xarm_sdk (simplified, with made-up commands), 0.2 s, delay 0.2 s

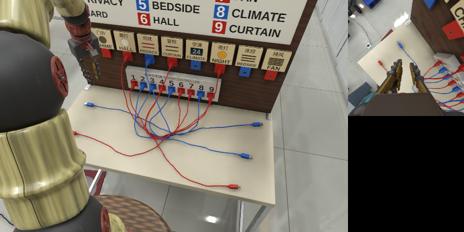R 657 276 205, 8 9 -99, 77 -64 1, 23. Camera -42 -175 820, 66 12 -74, 17 -99 -1
arm.set_servo_cartesian([657.0, 276.2, 204.7, 179.7, -6.6, 50.3])
arm.set_gripper_position(149)

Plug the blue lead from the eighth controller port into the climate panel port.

arm.set_servo_cartesian([665.6, 317.9, 151.0, 179.9, -6.8, 67.5])
